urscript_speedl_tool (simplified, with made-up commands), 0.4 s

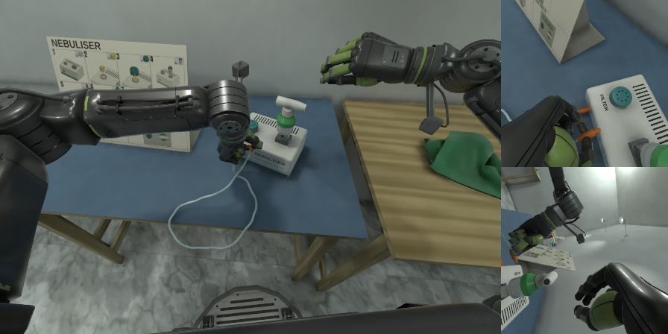R 173 231 433, -50 59 64, -83 -53 -16, 5, tips 15 37 124, 24 57 126, 6 57 125, -10 40 67, -21 39 60. L 5 393 368, 61 76 22, 77 -52 -35, 1, tips 19 -34 107, 19 -54 109, 7 -45 62, -10 -43 55, -22 -42 51. Base. Camera 494, 0 78 62, 100 0 0

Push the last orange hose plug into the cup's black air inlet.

right: speedl(in_tool([0.000, -0.001, -0.001, 0.00, 0.00, 0.00]), a=5)
right: rq_move(241)
right: set_thumb([0.000, 0.000, 0.000])
right: set_index([0.000, 0.000, 0.000])
right: set_middle([0.000, 0.000, 0.000])
right: set_ring([0.000, 0.000, 0.000])
right: set_little([0.000, 0.000, 0.000])
left: speedl(in_tool([0.040, 0.103, 0.095, -0.22, -0.11, -0.02]), a=5)
left: rq_move(255)
left: set_thumb([-0.002, 0.001, 0.002])
left: set_index([0.001, 0.000, 0.000])
left: set_middle([0.000, 0.000, 0.000])
left: set_ring([0.000, 0.000, 0.000])
left: set_little([0.000, 0.000, 0.000])
set_base([0.000, 0.000, 0.000])
